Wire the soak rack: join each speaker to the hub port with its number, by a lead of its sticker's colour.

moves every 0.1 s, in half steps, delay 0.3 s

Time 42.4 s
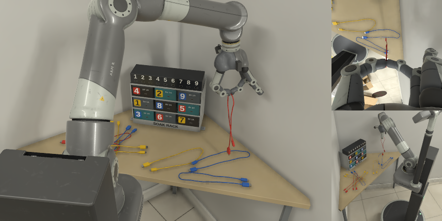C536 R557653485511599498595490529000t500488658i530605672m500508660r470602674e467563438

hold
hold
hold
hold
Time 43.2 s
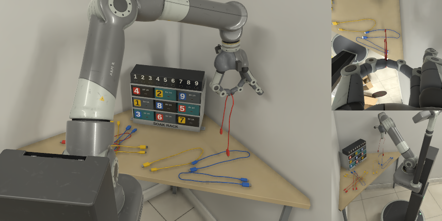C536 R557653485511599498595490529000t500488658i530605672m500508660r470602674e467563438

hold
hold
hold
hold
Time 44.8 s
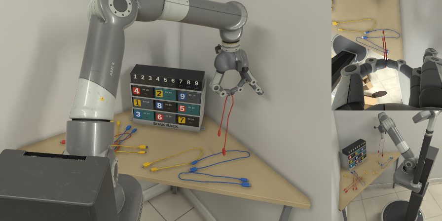C536 R557653485511599498595490529000t500488658i530605672m500508660r470602674e467563438

hold
hold
hold
hold
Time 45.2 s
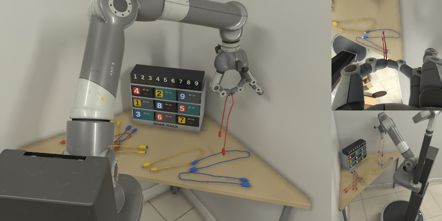C536 R557653485511599498595490529000t500488658i530605672m500508660r470602674e467563438

hold
hold
hold
hold
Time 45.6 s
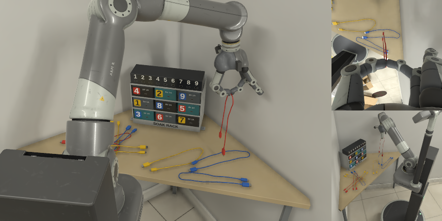C536 R557653485511599498595490529000t500488658i530605672m500508660r470602674e467563438

hold
hold
hold
R503496496500492500500
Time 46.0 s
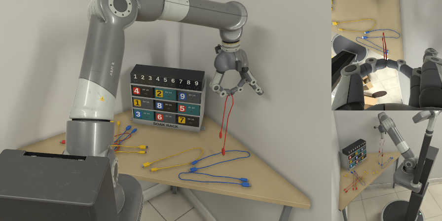C536 R557653485511599498595490529000t500488658i530605672m500508660r470602674e467563438

R506492494500484500500
R509490491502478499500
R511490487502472499500
R513490482500464500500e512486480
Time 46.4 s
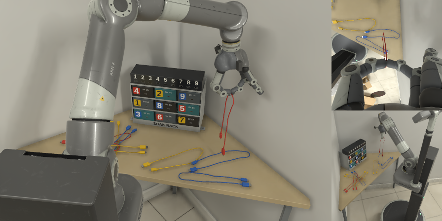C536 R558652485511599498593490535000t500488658i530605672m500508660r470602674e467562437

R518492479500454500500e517484477
R520494478500446500500e523482472
R523492474500440500500
R527496470501432502500
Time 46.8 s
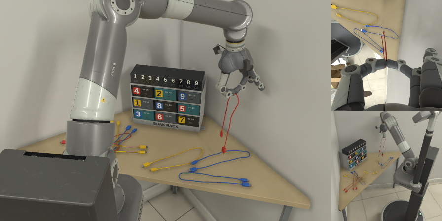C536 R561651481511599502580490559000t500488658i530605672m500508660r470602674e470559432

R530500466501426502500
R530504466500424500500
R528506467502424499500
R530510466503422501500
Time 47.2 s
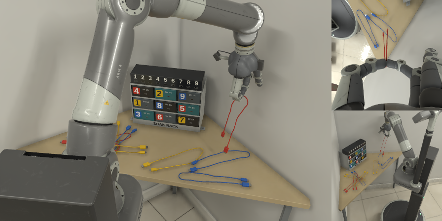C536 R567650475508599507541490591000t500488658i530605672m500508660r470602674e478555424

R530514466501422502500
R529518469500430500500
R524518473500436500500e535510493
R519516476500444500500
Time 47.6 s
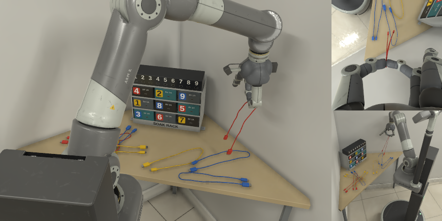C536 R572652468503599511490489599000t500488658i530605672m500508660r470602674e485554419

R517520482500452500500
R505530493500460500500
R491540505500468500500
R475552520500476500500
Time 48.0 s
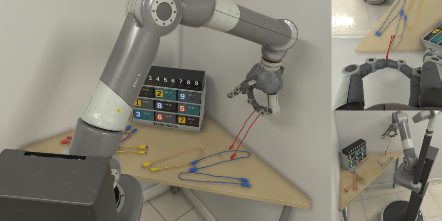C536 R577656462497599511443489581000t500488658i530605672m500508660r470602674e494556416

R463562533500482500500
R453568543
R444568552
R438564558499500498500
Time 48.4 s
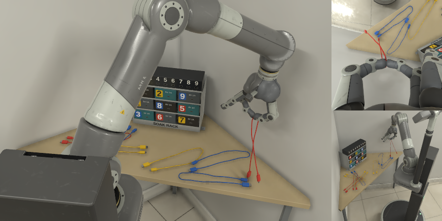C536 R573667466494599510428489568000t500488658i530605672m500508660r470602674e497559419

R435558562
R437556565e478518539
R437556565502498499500e480524543
R439558564502494499500e483526541
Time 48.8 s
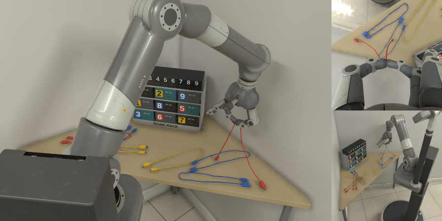C536 R562680477495599509427490568000t500488658i530605672m500508660r470602674e494561424

R440560562500488500500e489530540
R443562560501478502500e496534539
R445564559503468501500
R448566555502460499500
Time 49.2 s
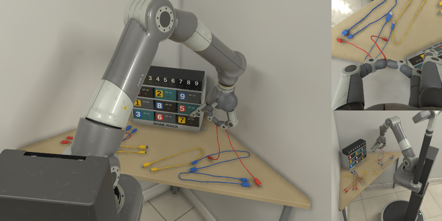C536 R546695493494599509424490564000t500488658i530605672m500508660r470602674e490568435

R450566551502456499500
R455566547500452500500
R458568545500450500500
R461570541503452501500
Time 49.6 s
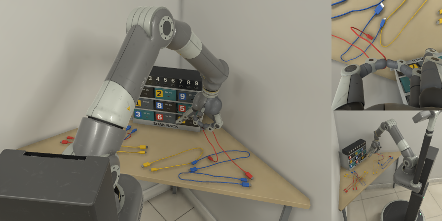C536 R535709505492599507409490540000t500488658i530605672m500508660r470602674e490577444

R464572535503456501500
R472568528502468499500
R479562520502482499500
R490548510
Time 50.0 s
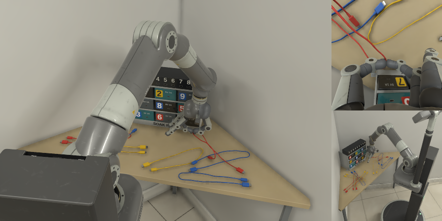C536 R526725514489599503401489504000t500488658i530605672m500508660r470602674e493590451

R496532505
R498516501
hold
hold
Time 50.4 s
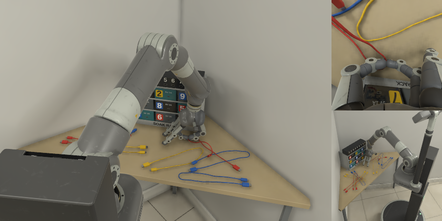C536 R523736517489599503401490496000t500488658i530605672m500508660r470602674e494598454

hold
hold
hold
R504486498e493492499
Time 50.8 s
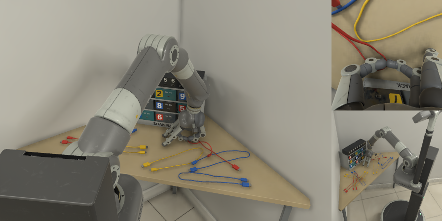C536 R523737517490599503401490496000t500488658i530605672m500508660r470602674e494599454

R506472494
R510458490
R518448483
R525434480500512500500
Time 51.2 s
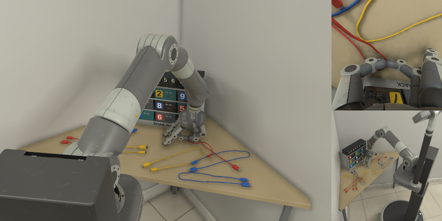C536 R524734517490599504401490496000t500488658i530605672m500508660r470602674e493596454

R530428475498526501500
R533428473498540501500
R532434474498548501500
R531438472500552500500
